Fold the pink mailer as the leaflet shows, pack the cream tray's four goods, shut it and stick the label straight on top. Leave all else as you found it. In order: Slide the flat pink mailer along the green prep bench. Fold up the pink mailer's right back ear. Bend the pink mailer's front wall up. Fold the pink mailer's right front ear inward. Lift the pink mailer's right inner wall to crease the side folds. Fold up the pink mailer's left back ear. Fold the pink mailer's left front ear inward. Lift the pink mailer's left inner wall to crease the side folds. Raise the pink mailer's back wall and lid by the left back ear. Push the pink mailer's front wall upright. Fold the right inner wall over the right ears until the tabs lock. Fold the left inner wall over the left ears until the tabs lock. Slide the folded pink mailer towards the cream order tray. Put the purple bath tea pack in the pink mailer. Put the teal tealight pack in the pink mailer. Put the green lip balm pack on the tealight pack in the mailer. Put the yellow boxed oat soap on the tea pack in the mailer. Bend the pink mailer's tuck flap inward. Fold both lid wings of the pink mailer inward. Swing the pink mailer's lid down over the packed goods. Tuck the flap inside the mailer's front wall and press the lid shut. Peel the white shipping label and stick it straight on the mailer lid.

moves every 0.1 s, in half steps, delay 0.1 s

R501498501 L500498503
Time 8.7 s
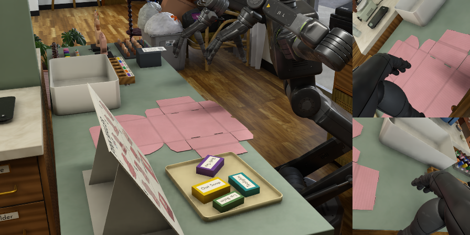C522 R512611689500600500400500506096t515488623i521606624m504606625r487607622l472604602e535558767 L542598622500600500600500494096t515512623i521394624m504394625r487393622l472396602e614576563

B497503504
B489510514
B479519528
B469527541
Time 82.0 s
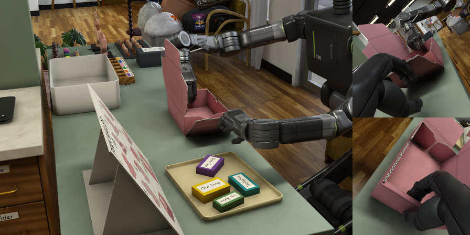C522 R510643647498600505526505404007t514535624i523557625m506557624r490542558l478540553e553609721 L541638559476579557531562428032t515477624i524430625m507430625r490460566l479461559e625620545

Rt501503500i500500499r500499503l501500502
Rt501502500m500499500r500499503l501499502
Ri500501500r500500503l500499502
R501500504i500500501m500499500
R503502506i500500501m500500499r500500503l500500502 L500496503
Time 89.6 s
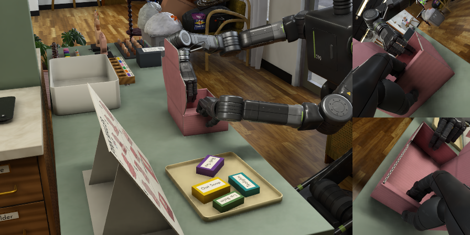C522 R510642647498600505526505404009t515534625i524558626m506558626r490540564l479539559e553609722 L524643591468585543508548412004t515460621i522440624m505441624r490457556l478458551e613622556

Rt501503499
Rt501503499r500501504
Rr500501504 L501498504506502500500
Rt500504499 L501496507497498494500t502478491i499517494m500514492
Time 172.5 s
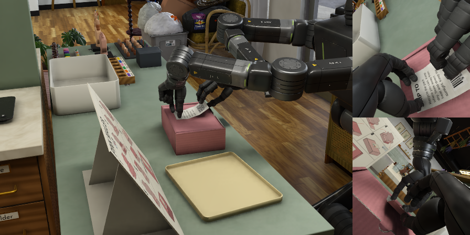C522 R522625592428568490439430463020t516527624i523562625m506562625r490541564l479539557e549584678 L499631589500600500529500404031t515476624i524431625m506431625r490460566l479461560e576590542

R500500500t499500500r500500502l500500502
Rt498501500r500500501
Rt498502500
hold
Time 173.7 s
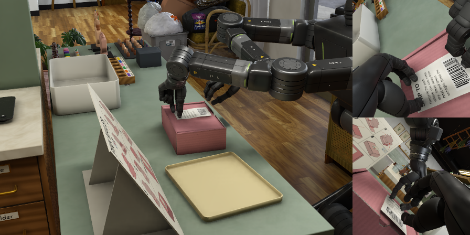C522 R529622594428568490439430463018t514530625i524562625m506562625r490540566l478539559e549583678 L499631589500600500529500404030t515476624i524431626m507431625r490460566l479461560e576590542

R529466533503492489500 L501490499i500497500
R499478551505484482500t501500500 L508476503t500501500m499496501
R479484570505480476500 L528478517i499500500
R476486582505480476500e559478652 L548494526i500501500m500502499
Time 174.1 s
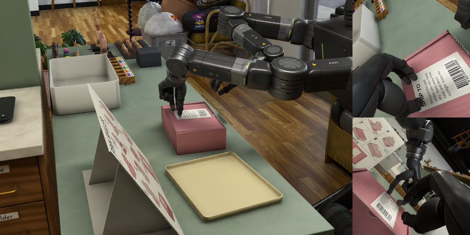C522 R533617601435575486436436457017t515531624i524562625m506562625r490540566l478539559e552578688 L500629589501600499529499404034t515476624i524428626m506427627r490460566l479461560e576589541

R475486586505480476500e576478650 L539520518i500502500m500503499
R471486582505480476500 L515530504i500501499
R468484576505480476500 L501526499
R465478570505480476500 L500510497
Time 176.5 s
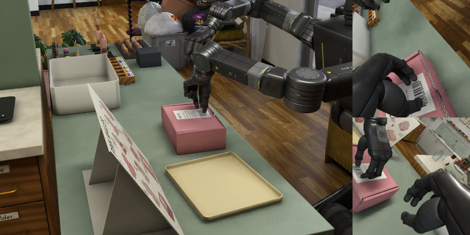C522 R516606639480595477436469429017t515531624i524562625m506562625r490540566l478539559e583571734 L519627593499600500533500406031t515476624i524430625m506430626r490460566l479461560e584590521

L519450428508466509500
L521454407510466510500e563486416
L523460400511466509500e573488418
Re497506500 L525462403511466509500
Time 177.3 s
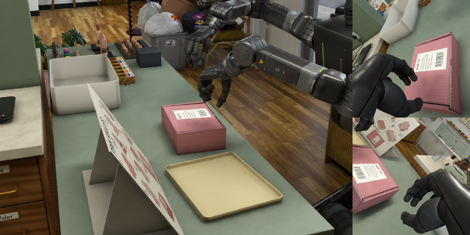C522 R516606639479595477436469429017t515531624i524562625m506562625r490540566l478539559e583571734 L528612561485598510571517431031t515476624i524430625m506430626r490460566l479461560e609587494

L539476431511464509500
L541476433511464509500
L543482436508466509500
L540484444508468509500e574498476
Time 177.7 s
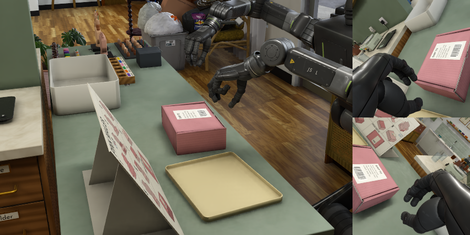C522 R517605639479595477436469429017t515531624i524562625m506562625r490540566l478539559e583571734 L535607547476596512584527453031t515476624i524430625m506430626r490460566l479461560e625587485

L527490465506480506500e548494487
hold
hold
hold
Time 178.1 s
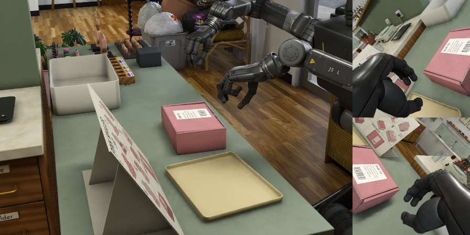C522 R517605639479595477436469429017t515531624i524562625m506562625r490540566l478539559e583571734 L539605541471595512588531464031t515476624i524430625m506430626r490460566l479461560e636586482

hold
L487510535496514496500
L469522569492528491500
L459532587490534490500
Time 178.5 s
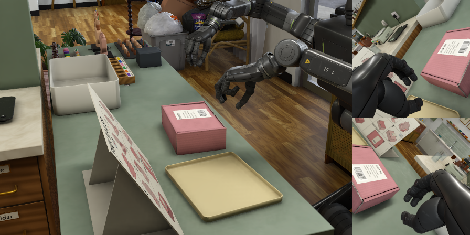C522 R517605639479595477436469429017t515531624i524562625m506562625r490540566l478539559e583571734 L537607545474596512586529458031t515476624i524430625m506430626r490460566l479461560e634586482

L462530584490534493500
L469528580490534493500
L473528579489534491500e420498547
L476528576490534490500e424498551
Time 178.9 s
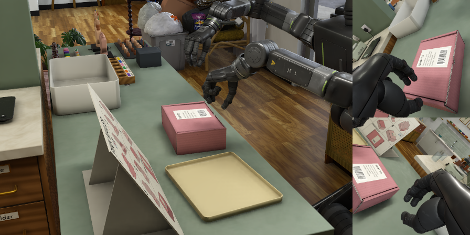C522 R516606639479595477436469429017t515531624i524562625m506562625r490540566l478539559e583571734 L530614563483598510574519436031t515476624i524430625m506430626r490460566l479461560e615587490

L478528575492534491500e430504554
L479528576492534491500
L482526579490534493500
L483524580490534493500
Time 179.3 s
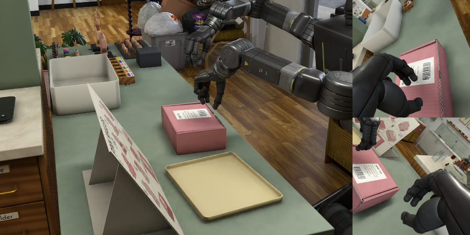C522 R516606639479595477436469429017t515531624i524562625m506562625r490540566l478539559e583571734 L524621581493600505554508417031t515476624i524430625m506430626r490460566l479461560e596588506

L486524575490532493500
L489528561492534491500
L494532540492532491500
L498540521494520494500
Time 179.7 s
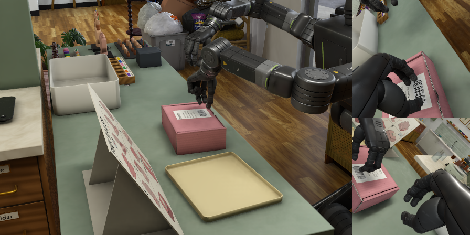C522 R516606639479595477436469429017t515531624i524562625m506562625r490540566l478539559e583571734 L522627594500600499533499406031t515476624i524430625m506430626r490460566l479461560e585591520

L501542504e494516508
L503532497
L503512494
L503492494
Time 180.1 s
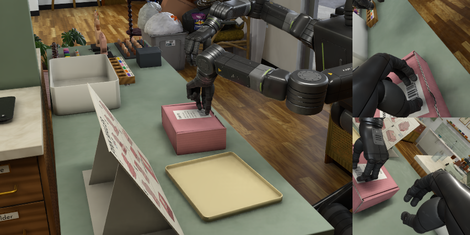C522 R517605639479595477436469429017t515531624i524562625m506562625r490540566l478539559e583572734 L522632595500600499530499405031t515476624i524430625m506430625r490460566l479461560e584592521

L503468492499498499500t500501500
L505450479504486504500
L509442458508472509500
L515448427510466510500e552478427
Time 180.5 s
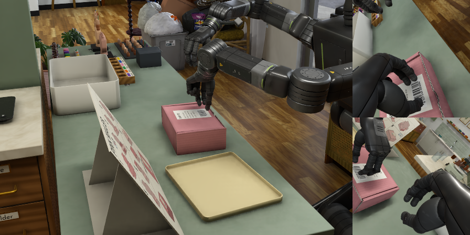C522 R516606639479595477436469429017t515531624i524562625m506562625r490540566l478539559e583572734 L522624591498600501539502408032t515477624i524430625m506430626r490460566l479461560e587589516

L518454410510466510500e563482422
L518460401510464507500e570488423
L521462404510464507500
L522464411510466510500
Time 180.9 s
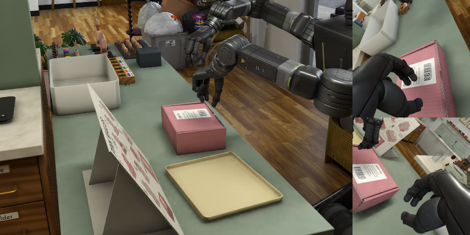C522 R517606639479595477436469429017t515531624i524562625m506562625r490540566l478539559e583571734 L525617574492599506558510419032t515477624i524430625m506430626r490460566l479461560e598586503

L527468421510466510500
L531472428510466507500
L534474431510466507500
L535476433510466510500
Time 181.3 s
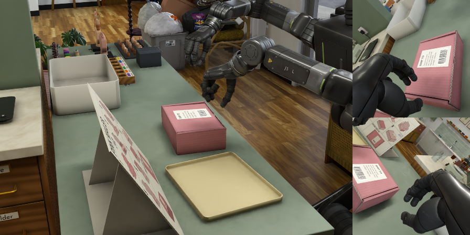C522 R517606639479595477436469429017t515531624i524562625m506562625r490540566l478539559e583571734 L530610558483598510575520437032t515477624i524430625m506430626r490460566l479461560e613586491

L538478435510466510500e580494464
L540480438508466509500
L540482444508468509500
L526490464506480506500
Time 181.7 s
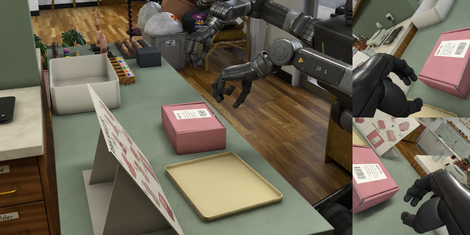C522 R517606639479595477436469429017t515531624i524562625m506562625r490540566l478539559e583571734 L537606544473596511587529459032t515477624i524430625m506430626r490460566l479461560e630585483

hold
hold
L500498503
hold
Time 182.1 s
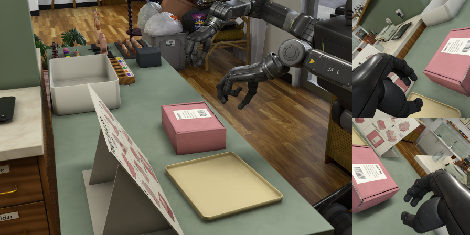C522 R516606639479595477436469429017t515531624i524562625m506562625r490540566l478539559e583571734 L539606541471595511588531465032t515477624i524430625m506430626r490460566l479461560e636586482

hold
hold
L504498499
hold
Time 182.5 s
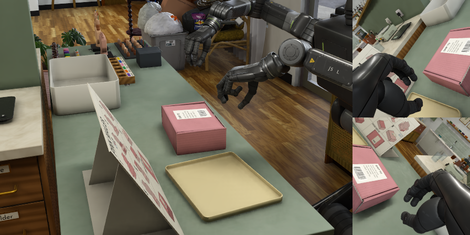C522 R517605639479595477436469429017t515531624i524562625m506562625r490540566l478539559e583571734 L540605541471595511588531465032t515477624i524430625m506430626r490460566l479461560e636586482

hold
hold
hold
hold
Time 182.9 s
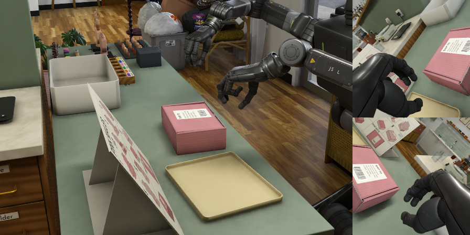C522 R517606639479595477436469429017t515531624i524562625m506562625r490540566l478539559e583571734 L540605541471595511588531465032t515477624i524430625m506430626r490460566l479461560e636586482

hold
hold
hold
hold
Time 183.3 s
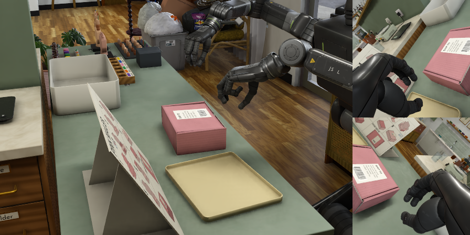C522 R517606639479595477436469429017t515531624i524562625m506562625r490540566l478539559e583571734 L540605541471595511588531465032t515477624i524430625m506430626r490460566l479461560e636586482

done
